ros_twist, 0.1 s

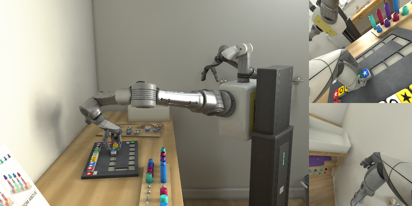R 547 -423 1061, 0 0 -100, 100 0 0, 104, tips 9 -10 133, 25 112 135, 7 113 135, -11 113 131. L 419 586 839, 0 0 -100, 67 74 0, 10, tips 15 -31 134, 16 -68 135, 7 -48 68, -11 -47 60. Base. Camera -694 1424 1349, 69 -70 -20, -72 -70 -2

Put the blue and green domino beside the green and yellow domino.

right_twist: {linear: {x: 0.000, y: 0.000, z: 0.000}, angular: {x: 0.00, y: 0.00, z: 0.00}}
right_gripper: {position: 0.104}
right_thumb: {thumb_x: 0.000, thumb_y: 0.000, thumb_z: 0.000}
right_index: {index_x: 0.000, index_y: 0.000, index_z: 0.000}
right_middle: {middle_x: 0.000, middle_y: 0.000, middle_z: 0.000}
right_ring: {ring_x: 0.000, ring_y: 0.000, ring_z: 0.000}
left_twist: {linear: {x: -0.005, y: 0.005, z: -0.025}, angular: {x: 0.00, y: 0.00, z: 0.00}}
left_gripper: {position: 0.000}
left_thumb: {thumb_x: 0.000, thumb_y: 0.000, thumb_z: 0.000}
left_index: {index_x: 0.000, index_y: 0.000, index_z: 0.000}
left_middle: {middle_x: 0.000, middle_y: 0.000, middle_z: 0.000}
left_ring: {ring_x: 0.000, ring_y: 0.000, ring_z: 0.000}
cmd_vel: {linear: {x: 0.000, y: 0.000}, angular: {z: 0.00}}
